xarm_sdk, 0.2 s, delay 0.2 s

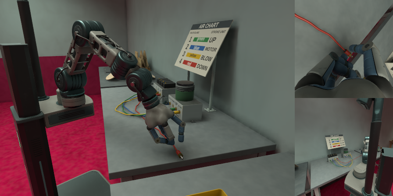R 197 -660 41, 28 -35 -90, -43 -88 20, 0, tips 0 22 128, 35 0 157, 0 -18 95, 2 0 148. Base. Camera -270 -1094 420, 60 74 -31, 77 -63 -1
arm.set_servo_cartesian([197.2, -659.6, 41.3, 167.2, -23.4, -21.0])
arm.set_gripper_position(0)
arm.move_thumb(0.0, 21.7, 127.8)
arm.move_index(34.7, 0.0, 157.2)
arm.move_middle(0.0, -18.4, 95.2)
arm.move_ring(2.4, 0.0, 148.0)
base.move(0.0, 0.0, 0.0)

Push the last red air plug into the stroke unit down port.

arm.set_servo_cartesian([200.8, -660.3, 18.2, 167.2, -23.4, -20.5])
arm.move_thumb(0.0, 28.8, 120.8)
arm.move_index(34.8, 0.0, 157.2)
arm.move_middle(0.0, -22.8, 96.3)
arm.move_ring(4.1, 0.0, 146.1)
